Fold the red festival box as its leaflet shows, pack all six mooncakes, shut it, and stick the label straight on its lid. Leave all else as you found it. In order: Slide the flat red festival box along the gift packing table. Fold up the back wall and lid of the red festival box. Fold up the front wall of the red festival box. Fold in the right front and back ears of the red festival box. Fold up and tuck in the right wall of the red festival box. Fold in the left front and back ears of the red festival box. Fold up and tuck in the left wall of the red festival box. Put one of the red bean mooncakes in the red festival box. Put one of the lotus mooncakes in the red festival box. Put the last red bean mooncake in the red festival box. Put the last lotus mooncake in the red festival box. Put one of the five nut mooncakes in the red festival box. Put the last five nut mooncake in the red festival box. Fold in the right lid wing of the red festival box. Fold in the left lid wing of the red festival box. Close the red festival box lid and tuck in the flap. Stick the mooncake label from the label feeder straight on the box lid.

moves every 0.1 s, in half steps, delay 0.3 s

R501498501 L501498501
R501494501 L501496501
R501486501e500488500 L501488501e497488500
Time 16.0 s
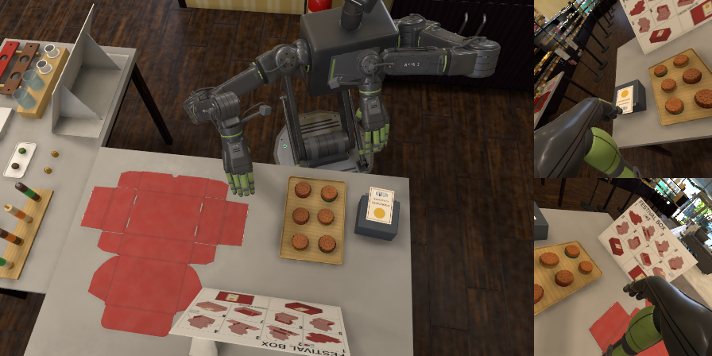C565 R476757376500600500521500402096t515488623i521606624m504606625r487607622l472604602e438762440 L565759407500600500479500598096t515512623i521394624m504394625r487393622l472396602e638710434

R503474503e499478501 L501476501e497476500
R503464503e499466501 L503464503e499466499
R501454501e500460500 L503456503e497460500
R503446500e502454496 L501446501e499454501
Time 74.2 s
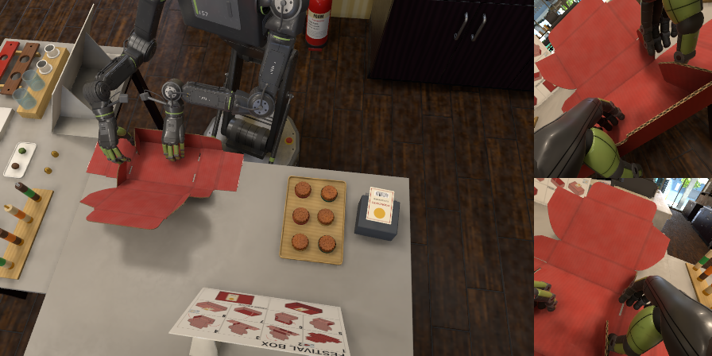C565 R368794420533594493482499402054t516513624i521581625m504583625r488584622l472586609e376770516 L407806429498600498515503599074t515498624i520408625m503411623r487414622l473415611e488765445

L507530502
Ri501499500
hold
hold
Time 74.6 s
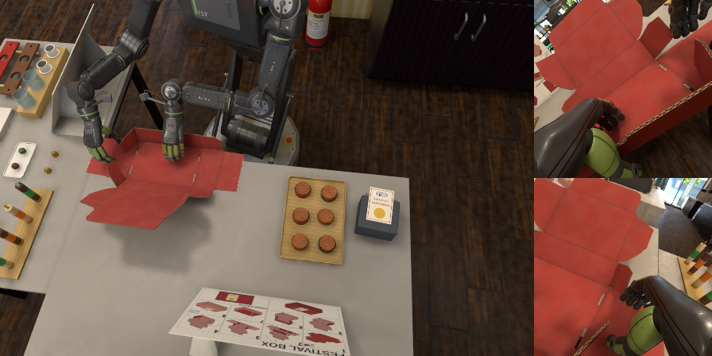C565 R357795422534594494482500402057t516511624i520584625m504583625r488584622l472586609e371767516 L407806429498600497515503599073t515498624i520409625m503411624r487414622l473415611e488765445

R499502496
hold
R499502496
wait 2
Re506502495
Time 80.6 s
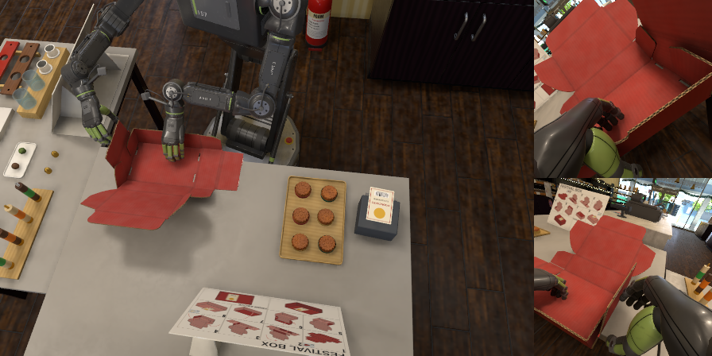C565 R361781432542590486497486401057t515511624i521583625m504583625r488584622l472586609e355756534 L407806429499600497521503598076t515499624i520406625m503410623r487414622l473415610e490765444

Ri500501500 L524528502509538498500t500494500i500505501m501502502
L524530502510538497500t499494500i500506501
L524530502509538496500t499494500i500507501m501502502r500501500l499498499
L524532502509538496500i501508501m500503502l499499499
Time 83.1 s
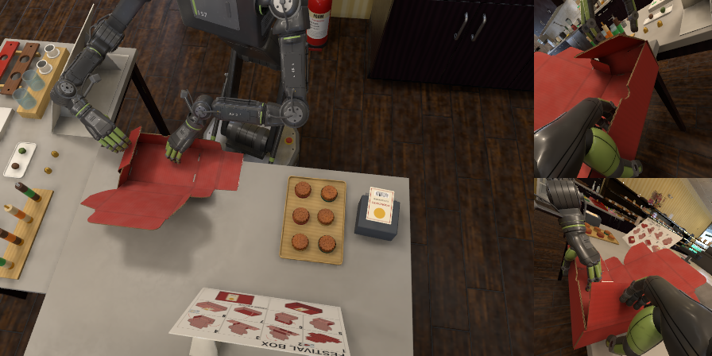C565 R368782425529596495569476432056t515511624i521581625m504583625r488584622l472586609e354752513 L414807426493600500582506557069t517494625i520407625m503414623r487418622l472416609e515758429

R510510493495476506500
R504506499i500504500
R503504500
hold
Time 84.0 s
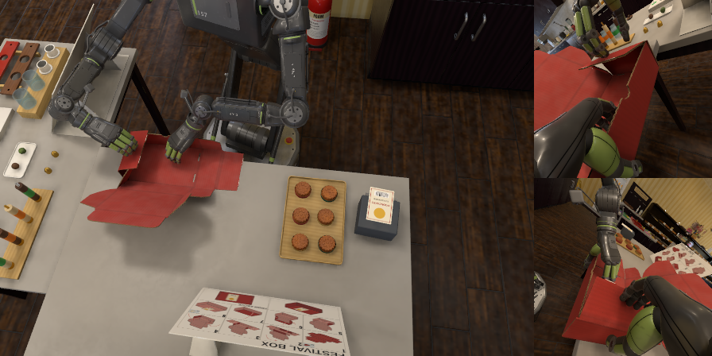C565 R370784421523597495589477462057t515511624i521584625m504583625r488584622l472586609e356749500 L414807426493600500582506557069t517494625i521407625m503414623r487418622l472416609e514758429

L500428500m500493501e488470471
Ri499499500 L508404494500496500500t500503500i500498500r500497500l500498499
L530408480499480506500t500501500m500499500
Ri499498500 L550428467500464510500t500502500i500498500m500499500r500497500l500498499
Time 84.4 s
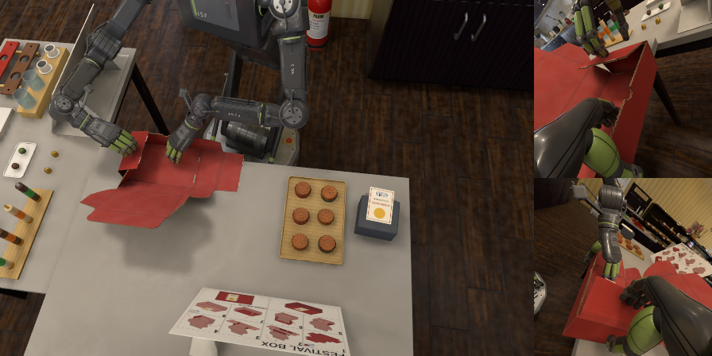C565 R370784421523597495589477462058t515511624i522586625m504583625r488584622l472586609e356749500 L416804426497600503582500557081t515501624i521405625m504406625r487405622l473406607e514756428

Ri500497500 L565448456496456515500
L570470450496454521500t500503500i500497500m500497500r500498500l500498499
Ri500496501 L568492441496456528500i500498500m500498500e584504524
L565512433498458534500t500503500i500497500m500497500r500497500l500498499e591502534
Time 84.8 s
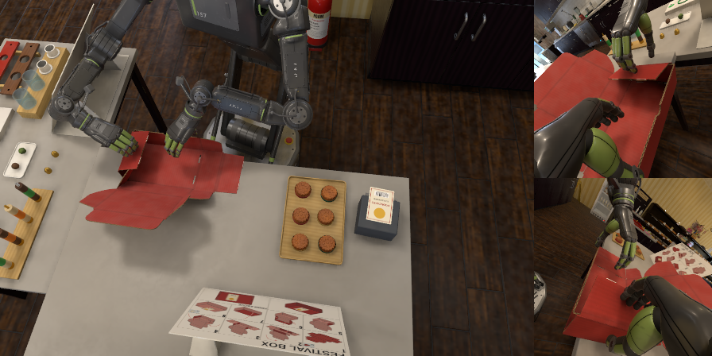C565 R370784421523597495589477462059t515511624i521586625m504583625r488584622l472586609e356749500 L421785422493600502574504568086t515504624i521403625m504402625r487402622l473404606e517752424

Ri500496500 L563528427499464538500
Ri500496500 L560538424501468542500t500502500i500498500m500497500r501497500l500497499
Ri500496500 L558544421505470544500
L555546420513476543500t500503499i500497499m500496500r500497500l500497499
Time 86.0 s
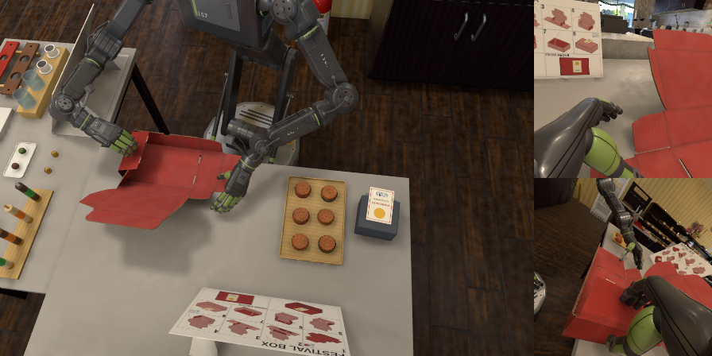C565 R371784421523597495589477462057t515511624i521582626m504583625r488584622l472586609e356749500 L448802380432573500508508599096t515512623i521395624m504394625r488393622l473399604e550753439

Ri500501500m500499500 L498498501
hold
hold
L501498502
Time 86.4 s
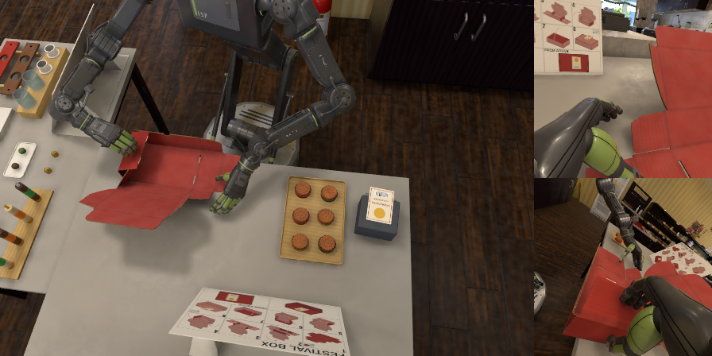C565 R371784421523597495589477461056t515511624i521581625m504583625r488584622l472586609e356749500 L448803380432573500507507599096t515512623i521395624m504394625r488393622l473399604e549754439

Ri499501501
hold
Ri499502501
Ri500502500
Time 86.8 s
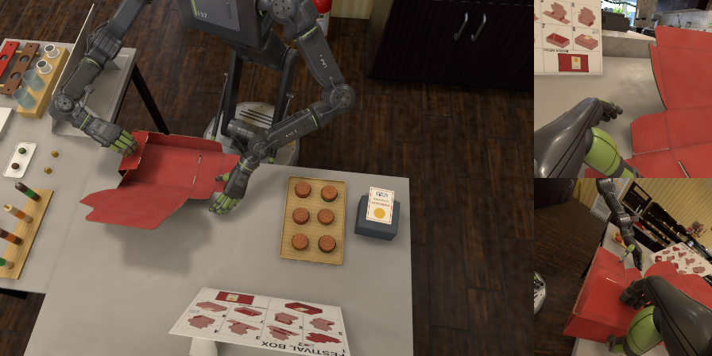C565 R371785421523597495589477461056t515511624i521582625m504583625r488584622l472586609e356749500 L448803380432573500507507599096t515512623i521395624m504394625r488393622l473399604e549754439

hold
hold
hold
R501500502500500500500
hold
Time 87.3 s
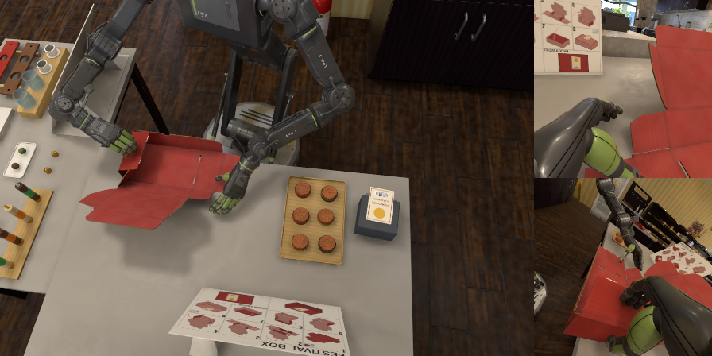C565 R370785421523597495589477461057t515511624i521583625m504583625r488584622l472586609e356749500 L448803380432573500507507599096t515512623i521395624m504394625r488393622l473399604e549754439

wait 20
Ri501502500
hold
hold
hold
Ri500500499
hold
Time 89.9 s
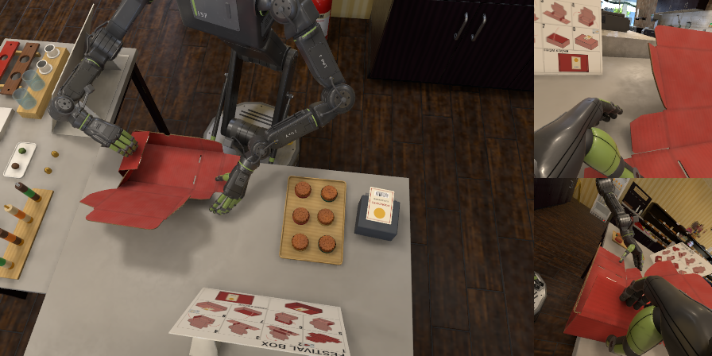C565 R370785421523597495589477461057t515511624i522584625m504583625r488584622l472586609e356749500 L448803380432573500507507599096t515512623i521395624m504394625r488393622l473399604e549754439

hold
Ri499499500
Ri499499501m500501500
hold
R501500502
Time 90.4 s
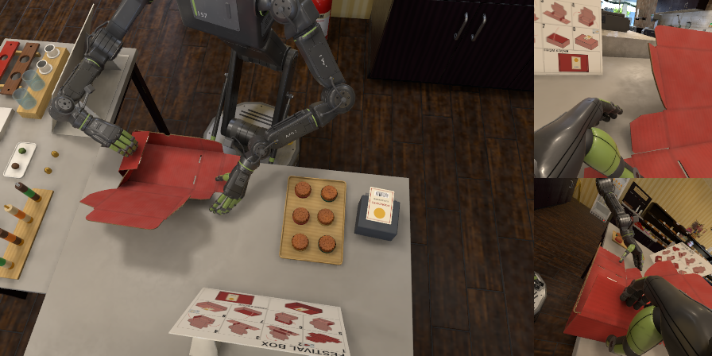C565 R371785421523597495589477461057t515511624i521584625m504583625r488584622l472586609e356749500 L448803380432573500507507599096t515512623i521395624m504394625r488393622l473399604e549754439

hold
hold
hold
Ri500499500
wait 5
Ri500498500
Ri500498501
hold
hold
hold
hold
Ri500499499
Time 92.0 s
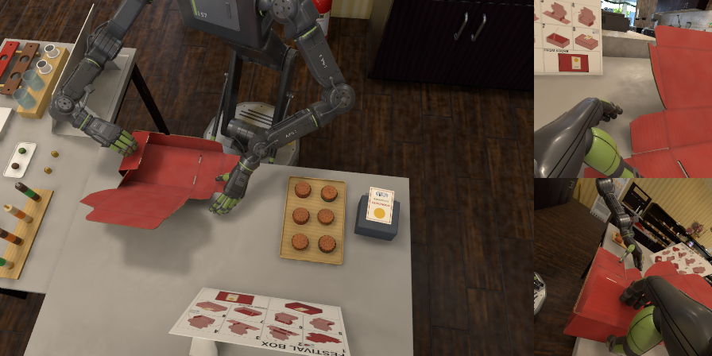C565 R371785421524597495589476461057t515511624i521583626m504583625r488584622l472586609e356749500 L448803380432573500507507599096t515512623i521395624m504394625r488393622l473399604e549754439

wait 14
Ri500498501
hold
hold
hold
Ri500499500
hold
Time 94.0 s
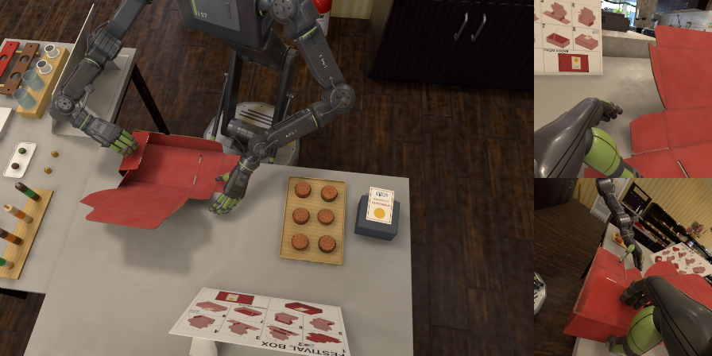C565 R371785421524597495589477461057t515511624i521583626m504583625r488584622l472586609e356749500 L448803380432573500507507599096t515512623i521395624m504394625r488393622l473399604e549754439

hold
Ri500499499
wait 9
Ri500499501
hold
hold
hold
hold
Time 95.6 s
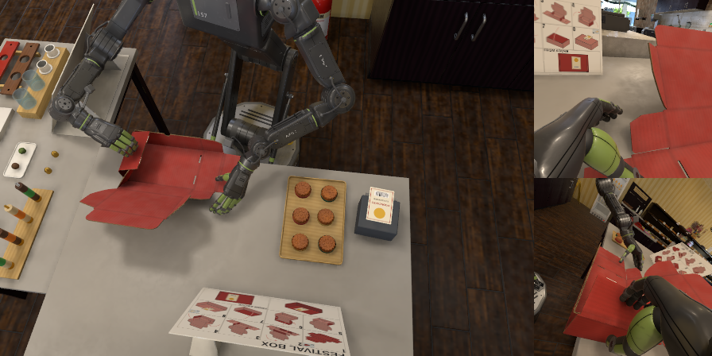C565 R371785421523597495589477461057t515511624i521583625m504583625r488584622l472586609e356749500 L448803380432573500507507599096t515512623i521395624m504394625r488393622l473399604e549754439

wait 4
Ri500498499
hold
hold
hold
Ri500499500
L497498502
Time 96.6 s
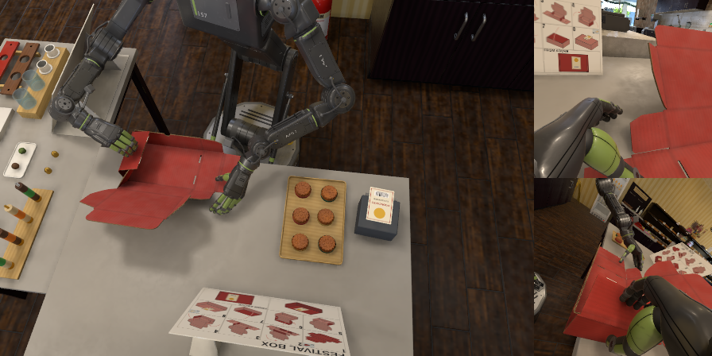C565 R371785421523597495589477461057t515511624i521582625m504583625r488584622l472586609e356749500 L448803380432573500507507599096t515512623i521395624m504394625r488393622l473399604e549754439

L473494501497502502500
L446492498494502505500
Ri500500501 L433492501493502508500
L434494502495502506500
L438496507495502504500
L441498512494502502500
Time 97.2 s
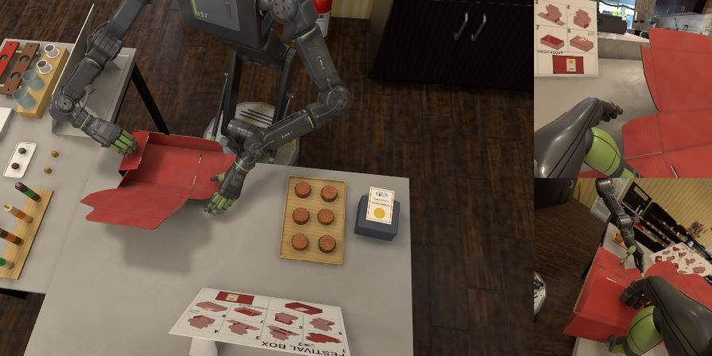C565 R371785421523597495589477461057t515511624i521582625m504583625r488584622l472586609e356749500 L442802380430572499508510599096t515512623i521395624m504394625r488393622l473399604e544757439

L449502516496500501500e455522507
L459504519496498501500e462518509
L472508519496500501500e473518518
L484512522496500501500l500498499e483518523
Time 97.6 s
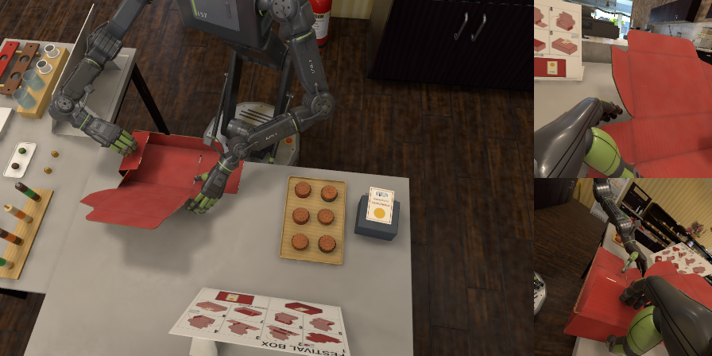C565 R371785421523597495589477461057t515511624i521583626m504583625r488584622l472586609e356749500 L428802381428569497510514599096t515512623i521395624m504394625r488393622l473399604e533762440

Ri499502500 L492510516l500497499
Ri499503500 Ll499497498
Ri499504500 L499502506
Ll499498499
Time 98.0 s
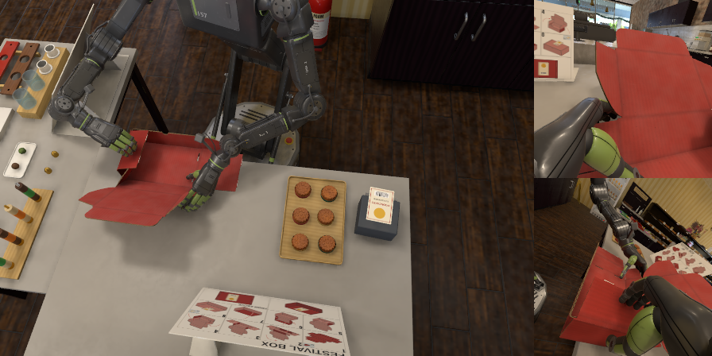C565 R370785421523597495589477462055t515511624i521580626m504583625r488584622l472586609e356749500 L421803384428569495509517598096t515512623i521395624m504394625r488393622l472398603e527766443

Ri500505500
hold
L499504506
Ri500505499 L498510504
L498512504
Ri500504500 L499512506l501501501
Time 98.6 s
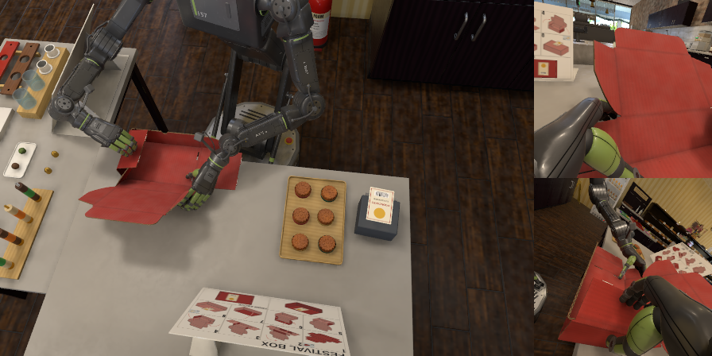C565 R370785421523597496589477461056t515511624i521581625m504583625r488584622l472586609e356749500 L421804385428569494509518598096t515512623i521395624m504394625r488393622l471394601e527766443

L501512504t499500500
Ri500499501m500500501 L501514504t498500500l501502501
Ri501498500 L499514506498500501500
Ri501498500 Lt495500500l500502501
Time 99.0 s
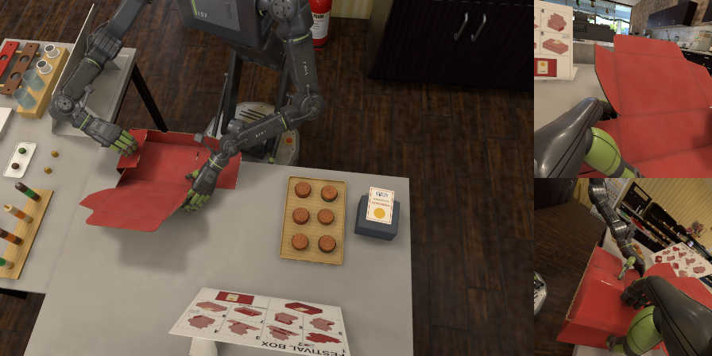C565 R371785421523597495589477461058t515511624i521586625m504583625r488584622l472586609e356749500 L421805385428569494509517598096t517512623i521394624m504394625r488393622l472394601e526767444

Ri500498500 L500510507t494499500l500503502
Rm500501500 Lt493499500
Lt492499500
L500512507t491498500l499500500
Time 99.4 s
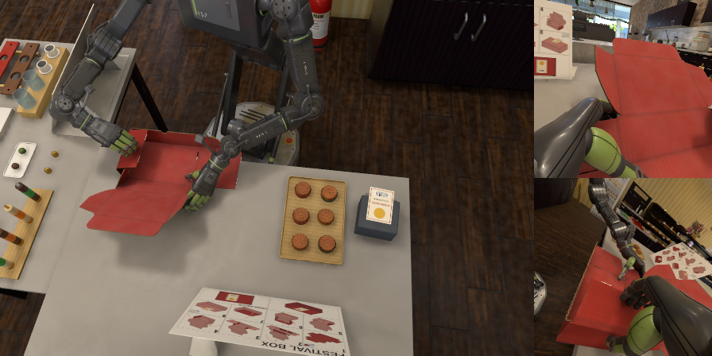C565 R371785421523597495589477461057t515511624i521584625m504582625r488584622l472586609e356749500 L421806384427569495510517598096t519513623i521394624m504394625r488393622l473396602e526767443

Ri500499500 L500514507t492496501i500502501m500502500r500503500l499500500
L500516510498496501500t494493502i500505502m500501500
L501516514496494501500t495491502i500508502m500502500r500505500l500501501
L501516517493494500500
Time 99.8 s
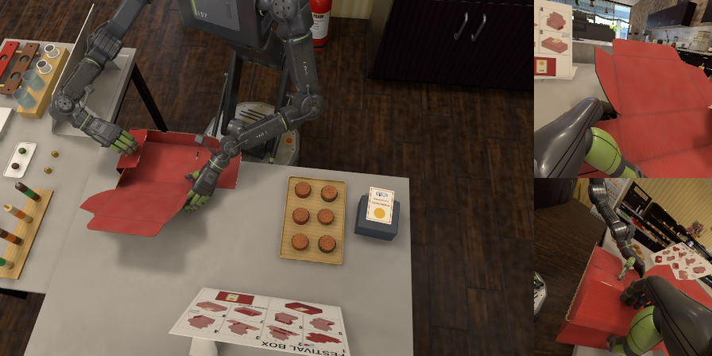C565 R371785421523597495589477461057t515511624i521584625m504582625r488584622l472586609e356749500 L421806384428569495510517598096t520514623i521394624m504394625r488393622l473397603e526767444

Rm500501500 L501518514493494500500r500504500
L501518514493494500500t493489503i500504500m500503500l499499500
Rm500501500 L500518513491496502500t492489503r500505500
L500520513491496502500m500503500
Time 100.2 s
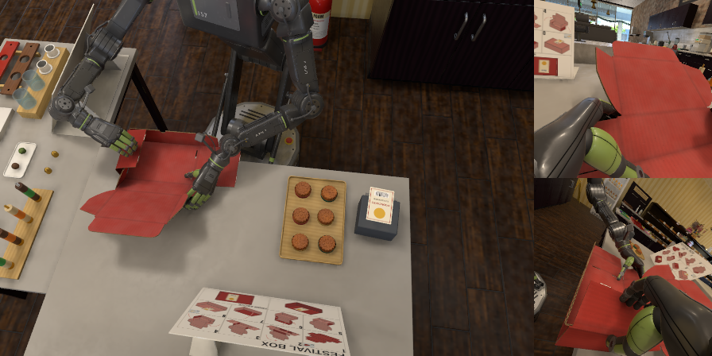C565 R371785421523597495589477461056t515511624i521582625m504583625r488584622l472586609e356749500 L421806386427568493508519598096t523513623i521402626m504396625r488398622l473397603e526768446

Ri501502500 L501520514491496502500r500504500
L501520514
L501520514491494502500t488491502i501501500m500501500
L500520513490494500500
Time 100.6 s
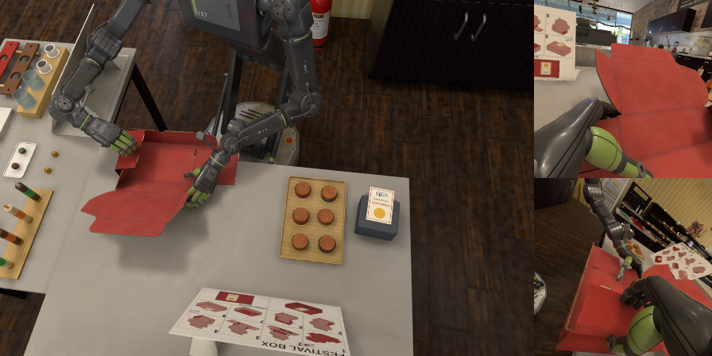C565 R371785421523597495589477461056t515511624i521582625m504583625r488584622l472586609e356749500 L421806387427568491508522597093t526510624i520406626m504399625r488403622l472395602e526770449

L499520516490496500500r500501500
L498520514490496500500t486492502i500501500m500501500
Rm500500501 L498520514490494500500i500502500r500501500
L498518514490494500500
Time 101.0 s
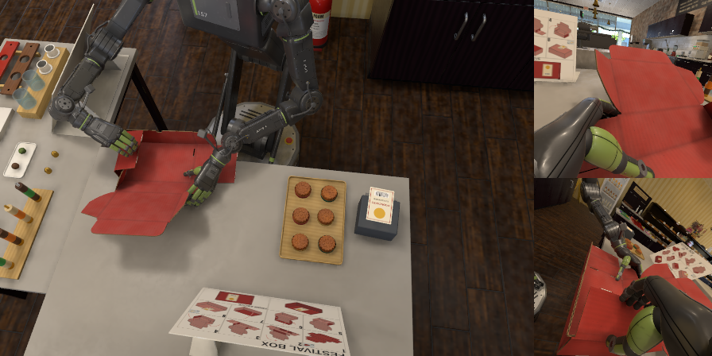C565 R371785421523597495589477461057t515511624i521583625m504583625r488584622l472586609e356749500 L422806388426567488507525597090t529508624i521406626m504400625r488405622l472395602e526771452

Ri499502500 L496518515490494500500t484493502r500501500
Ri499500500 L498520514488496501500
Rt500501500m500501500 L498520514l500501501
L498520514492494499500
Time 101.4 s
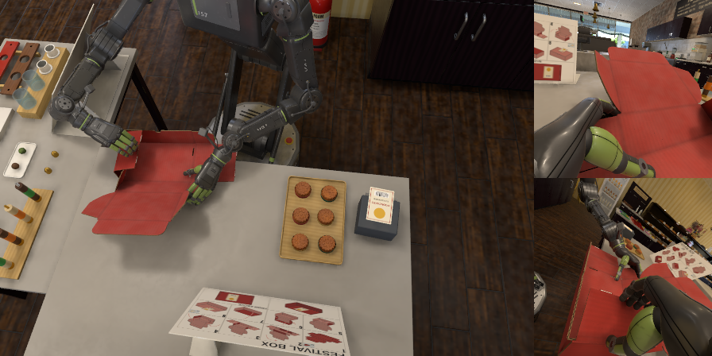C565 R371785421523597495589477461057t515510624i522583625m504582625r488584622l472586609e356749500 L422806389426566487507527596087t532506624i520407626m504401625r488406622l472395602e526772455

Rm500502500
hold
hold
R501502502t501503500m500502500
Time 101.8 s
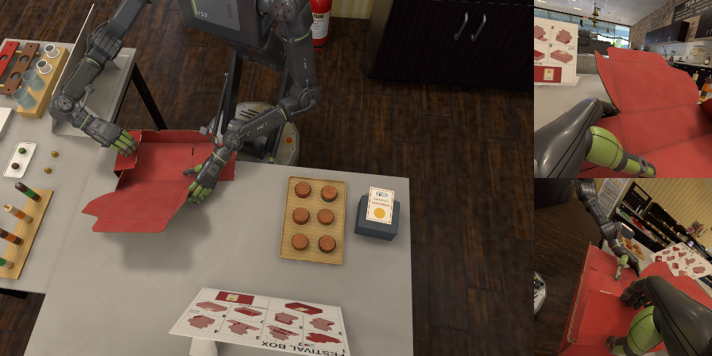C565 R371785421523597495589477461058t515510624i521583625m504582625r488584622l472586609e356749500 L422806390425565485507530595086t533504625i520406626m504401625r488407622l473395602e525773457

R501506502i501499500
R501510502
R501512502t502503501
hold
R501514502
Rm500499500
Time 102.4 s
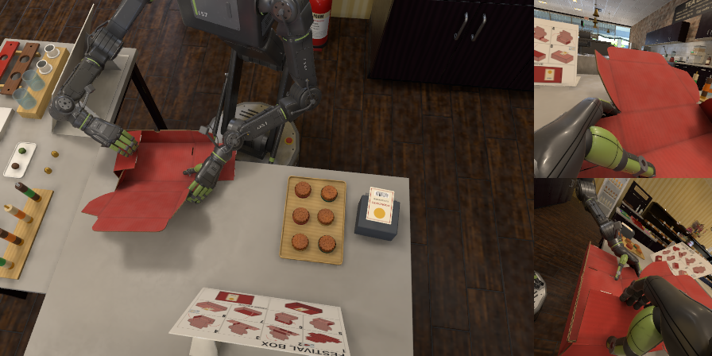C565 R370785421523597495589477461059t514510624i521583625m504584625r488584622l472586609e356749500 L422806390426565485507530595086t533504625i520405626m504401625r488407622l473395602e525774457

Rt501503500
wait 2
Ri499498500
hold
Rm500499500
Rt501503500i499498500
Ri500498501
Ri500498501 L498512504499494498500
L501500502508488497500
L508486497516484498500
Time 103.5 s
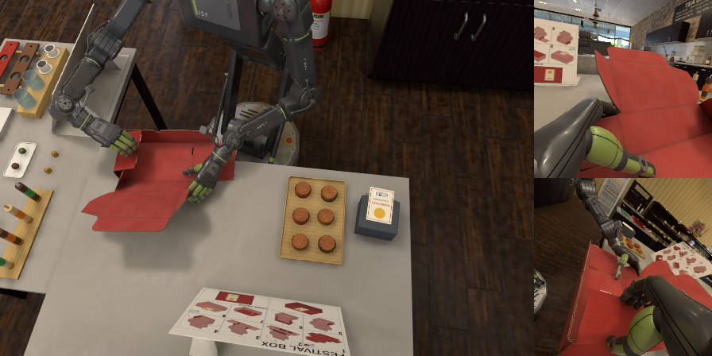C565 R370785421522597495590478462058t515510624i521583625m504583625r488584622l472586609e356749500 L422806390426565484507530595086t533504625i520405626m504401625r488407622l473395602e525774458

R504514502t501503501 L515478493519484498500l499501501
L527474489516488498500
L543476490512494499500t499502499i500497500m500499500r500497500l500501501
R505512504t500501500i500498499 L554480492510498500500t499508498i500493500m500496500r500491500
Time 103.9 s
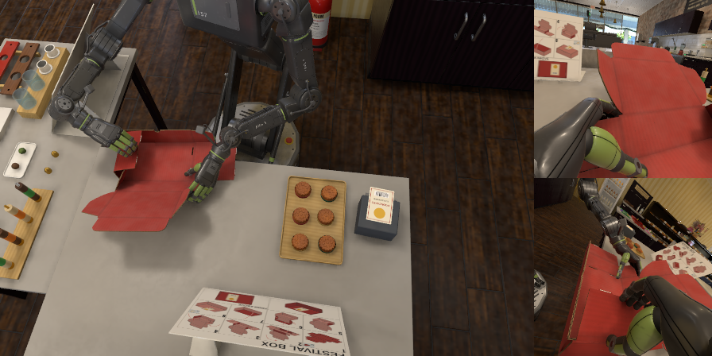C565 R370785421522597495590478461056t516512624i521583626m504583625r488584622l472586609e356749500 L423804390428568486501521598081t518501626i520408626m504401625r488407622l472396602e525773455

L564480494510500500500t499510498i500491500r500490500e563470480
L569480495509500498500i500493499m500497500e570464480
L576478498509500498500
L565472486514500499500t500501500
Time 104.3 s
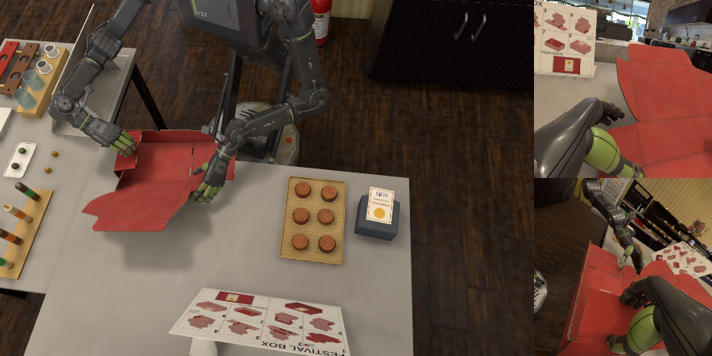C565 R370785421522597496590478461056t516511625i521582626m504583625r488584622l472586609e356749500 L432800388429570489496512599089t515505625i521402626m504398625r488400622l472397603e532770452

L539460458522498496500
Rt500502500 L510454430532494493500t500499501i501500500m500501500r500501500l500501501
R504514502i500501500 L487458410542492489500
L470462405544492489500t500497501r500502500l500502501
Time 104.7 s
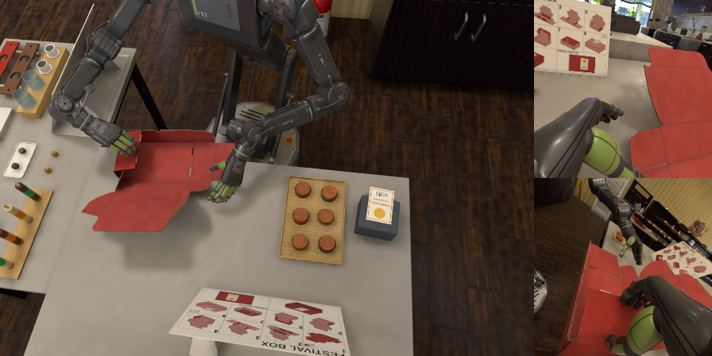C565 R370785421522597496590478461056t515511624i521582625m504583625r488584622l472586609e356749500 L447795385430571495496502600096t515510624i521398625m504397625r488396622l472397603e547761448

L456466413543492490500t500490502i500503500m500503500
L458476439532494493500t500497501i500497499m500501500
L477486473t500493501i500499500m500501500
Rt498501500 Lt500505499i500496499
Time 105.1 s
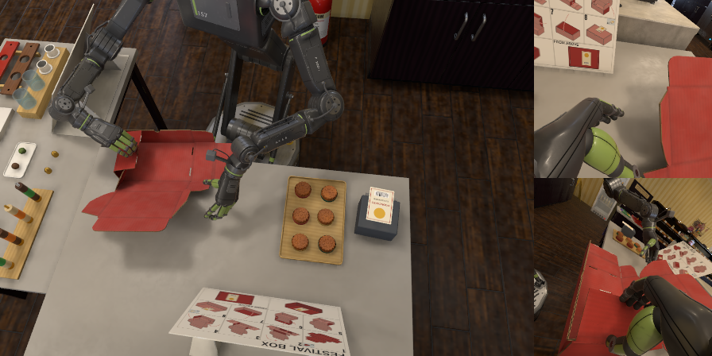C565 R370785421522598496590478461056t516511624i521582625m504583625r488584622l472586609e356749500 L443787366434574513489473596094t515507624i521400626m504398625r488398622l473400605e538751429

Rt498501501
R505512504
Ri500501501m500501501
Rm500501500
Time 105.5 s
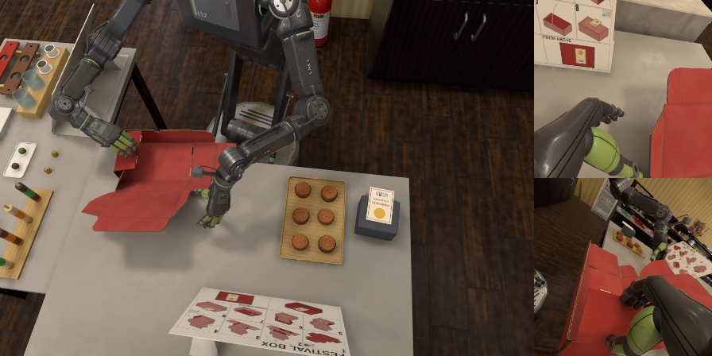C565 R370785421522598496590478461056t516511624i521582625m504583625r488584622l472586609e356749500 L438784361436574520486464592090t515504625i521400626m504399625r488398622l473401605e527747421

Rt498501500 L502498503
hold
Rt498500500
hold
Ri500501499 L501500502502500499500
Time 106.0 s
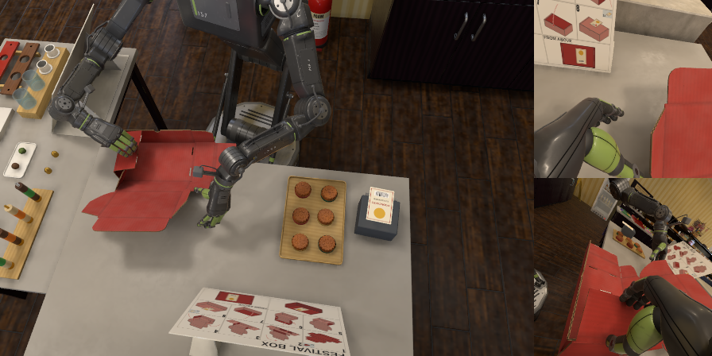C565 R370785421522598496590478461057t515511625i521583626m504583625r488584622l472586609e356749500 L439784361436574520486464592093t515507624i521399626m504399625r488398622l473401605e527747422

L500498500
Ri501501499 L485490494514504502500
Rt498500500 L468480487531508504500
L452476489531508504500
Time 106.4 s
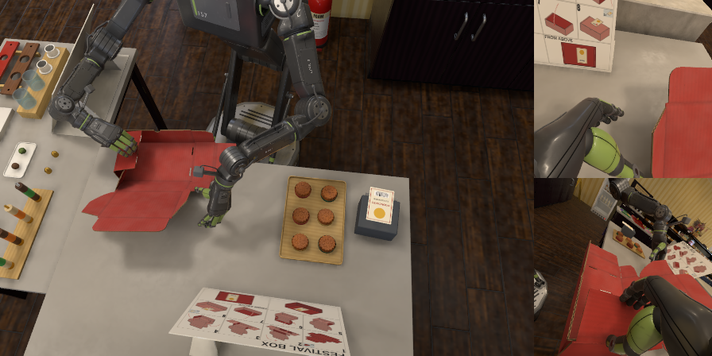C565 R370785421522597496590478461057t515511625i521583625m504583625r488584622l472586609e356749500 L439784361436574520486463592093t515507624i521399626m504399625r488398622l473401605e527747422

Rm500500501 L445484497520504503500
Ri499500501 L441494502508502501500
L441496502501502502500
Rm500499500 L448492507496500501500
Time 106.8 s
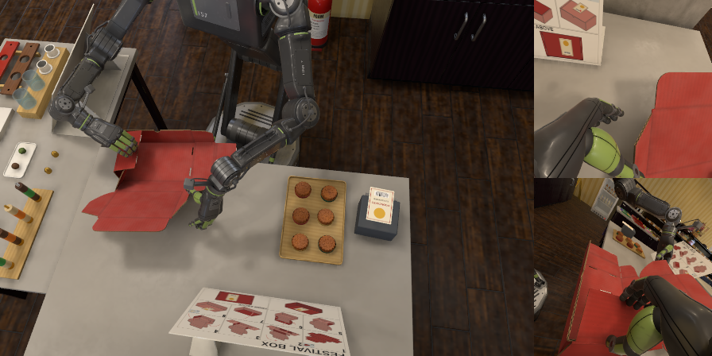C565 R370785421522598496590478461058t515511625i522583625m504583625r488584622l472586609e356749500 L431781360436568536491447584093t515507624i521399626m504399625r488398622l473401605e518743417

Ri500499500 L455486514493498500500e478492497
L471476527488496497500e499498498
L486466538484492495500
Rt497500500 L492462546481490495500
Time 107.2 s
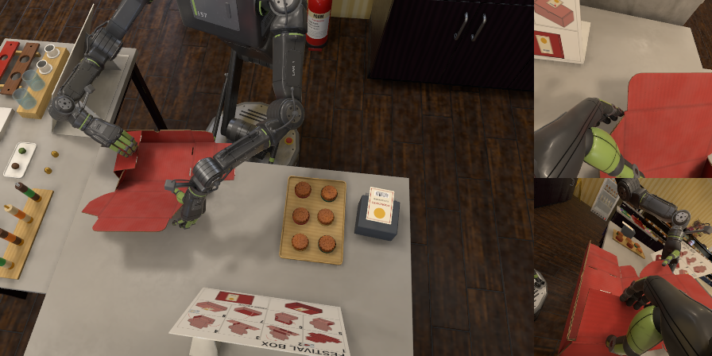C565 R370785421522597496590478461057t515511624i521584626m504583626r488584622l472586609e356749500 L419780361435567537492446584093t515507624i521399626m504399625r488398622l473401605e507741416

L493464550479488496500
L492466556478486494500i500501500
L494470558478486494500i500501499
L494474558478486494500
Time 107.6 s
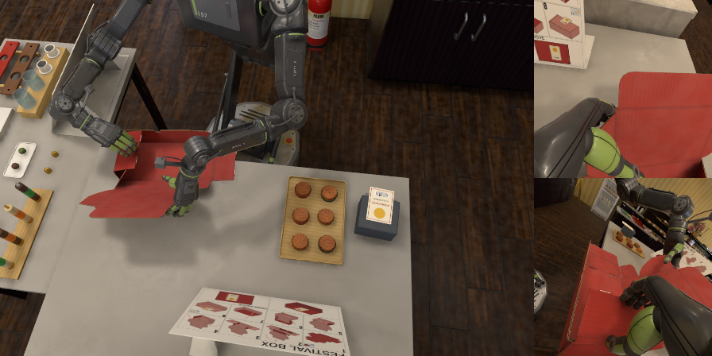C565 R370785421522597496590478461057t515510624i521583626m504583625r488584622l472586609e356749500 L416773368436573524485458590094t515507624i521398626m504399625r488398622l473401605e509742416

L494476555479488496500
L496484538486492498500
hold
L501498504i500500501
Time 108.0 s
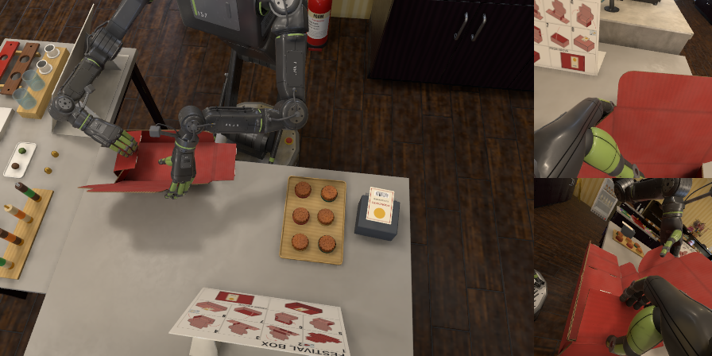C565 R370785421522597496590478461057t515511624i521583626m504583625r488584622l472586609e356749500 L414767379437578504474475593093t515507624i521400625m504399625r488398622l473401605e510744418

Rm500500499
hold
Ri501499499m500501500
L498496517494498499500
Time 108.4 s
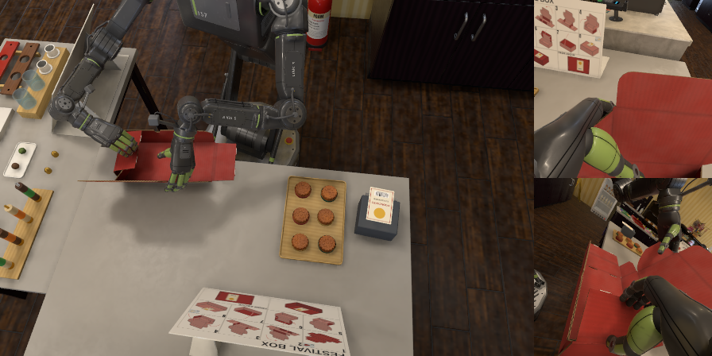C565 R370785421522597496590478461057t515511624i521583626m504583625r488584622l472586609e356749500 L414765382438578499471479593094t515507624i521398625m504399625r488398622l473401605e509746419

L498492537489496498500e497504502
L498490547486496498500
Ri499501501 L499490546486496498500
L499492546487496500500i500501501
